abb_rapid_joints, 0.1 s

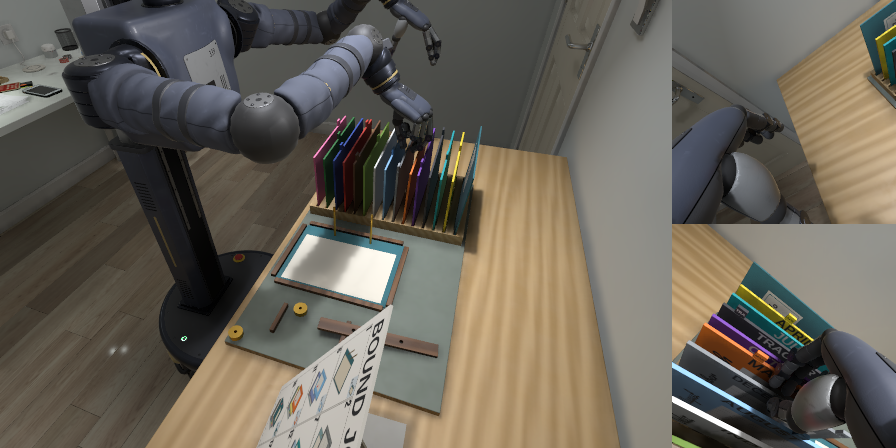R joints 90 15 -85 96 54 -91 83, 564 24 168, 0 0 -100, 100 -5 0, 8, tips 15 35 125, 24 58 126, 6 58 125, -10 41 66, -21 39 59. L joints 60 62 -30 115 65 -98 37, 514 325 249, 0 0 -100, -100 0 0, 96, tips 15 12 123, 21 -106 124, 4 -106 125, -12 -107 122, -28 -104 102. Torso joints 630. Base. Camera 634 -723 578, -23 72 -65, 96 29 -2
T_ROB_R: MoveAbsJ [90.2,14.5,-84.7,96.1,54.0,-90.9,82.5], vmax, fine, tool0;
T_ROB_R: g_MoveTo 7.7;
T_ROB_R: Set_thumb [15.1,35.4,124.9];
T_ROB_R: Set_index [23.8,58.3,125.6];
T_ROB_R: Set_middle [6.1,57.9,125.4];
T_ROB_R: Set_ring [-9.6,40.6,66.4];
T_ROB_R: Set_little [-21.2,39.0,59.3];
T_ROB_L: MoveAbsJ [60.3,61.5,-30.1,115.5,64.8,-97.6,36.9], vmax, fine, tool0;
T_ROB_L: g_MoveTo 96.0;
T_ROB_L: Set_thumb [15.1,12.0,123.1];
T_ROB_L: Set_index [21.1,-105.7,124.2];
T_ROB_L: Set_middle [4.0,-106.2,125.3];
T_ROB_L: Set_ring [-12.5,-106.9,121.5];
T_ROB_L: Set_little [-28.1,-104.4,102.2];
Set_torso [630.2];
Set_base [0.0,0.0,0.0];

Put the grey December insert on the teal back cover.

T_ROB_R: MoveAbsJ [90.1,14.3,-84.7,95.3,53.8,-90.5,82.0], vmax, fine, tool0;
T_ROB_R: g_MoveTo 8.3;
T_ROB_R: Set_thumb [14.8,34.8,124.3];
T_ROB_R: Set_index [24.0,58.0,125.2];
T_ROB_R: Set_middle [6.6,58.4,125.5];
T_ROB_R: Set_ring [-9.7,40.7,66.6];
T_ROB_R: Set_little [-21.2,39.0,59.5];
